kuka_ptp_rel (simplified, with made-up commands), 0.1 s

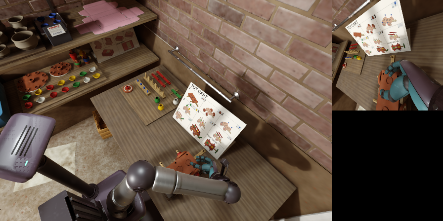R joints 27 25 -14 86 49 96 -17, 459 -89 1007, -39 83 -39, 83 12 -55, 47, tips 15 16 124, 24 78 126, 6 78 125, -10 40 66, -22 39 59. Torso joints 524. Base. Camera 164 -252 1865, 34 48 -81, 81 -59 -1

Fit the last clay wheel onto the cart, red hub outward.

PTP_REL {A1 -1.96, A2 -1.50, A3 1.22, A4 2.09, A5 -0.13, A6 -3.20, A7 -2.00}
